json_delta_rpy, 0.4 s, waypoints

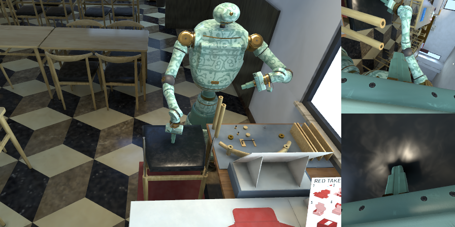R 535 -297 791, 24 -3 -97, -19 -98 -1, 0. L 412 118 1170, -3 -88 -47, -2 -47 88, 0. Base. Camera 1650 -360 1976, -76 2 -65, -1 100 5

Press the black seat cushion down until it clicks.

{"right": {"position": {"x": -1.0, "y": -4.0, "z": -4.4}, "rotation": {"roll": -0.9, "pitch": 0.4, "yaw": 0.0}}, "left": {"position": {"x": 1.5, "y": -1.9, "z": 0.5}, "rotation": {"roll": 0.1, "pitch": 0.1, "yaw": 0.0}}, "base": {"forward": 0.0, "left": -0.2, "turn_left": 0.0}}
